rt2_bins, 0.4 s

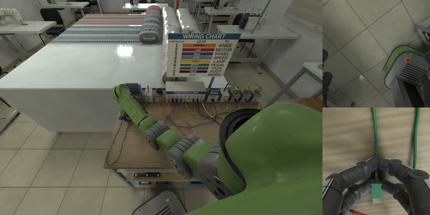R 631 -102 19, 3 -2 -100, 65 76 0, 0, tips 19 -2 146, 18 6 146, -18 14 146, -18 -14 146. L 299 500 25, 0 0 -100, 38 -93 0, 126, tips 18 74 147, 18 -74 147, -18 -74 147, -18 74 147. Base. Head -30 50. Camera 101 -37 721, 56 -32 -76, -50 -87 0

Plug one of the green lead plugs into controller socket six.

0 128 128 145 128 128 128 254 127 128 129 128 128 128 128 128 128 128 128 128 128 128 128 128 128 128 0 128 128 128 128 128 128 128 128 128 128 128 128 128 128 128 128 128
